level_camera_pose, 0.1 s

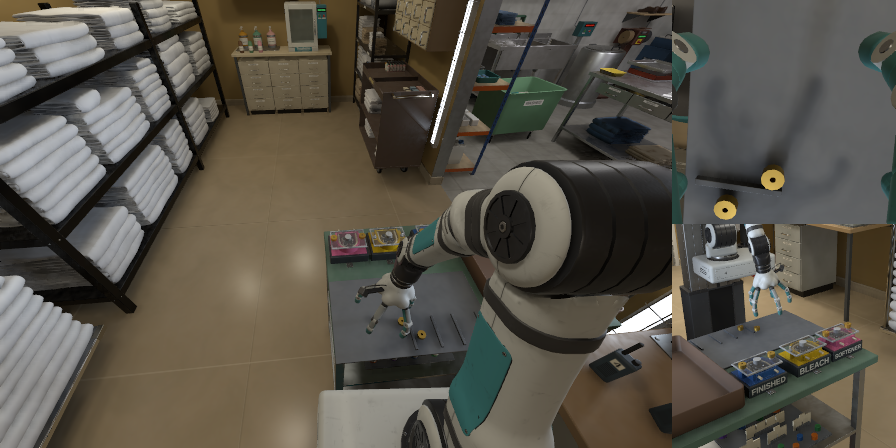R 143 718 375, -17 98 -5, 61 14 78, 146, tips 0 -81 147, 77 -25 147, 48 66 147, -47 65 147, -77 -25 147. Base. Camera 1673, 0 70 72, 100 0 0
R536680344483598495561514578146t500500500i500500500m500500500r500500500l500500500 B500500500

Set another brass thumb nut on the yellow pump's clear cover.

R538681344488599492539512591129t500507500i490503500m494492500r506492500l509503500
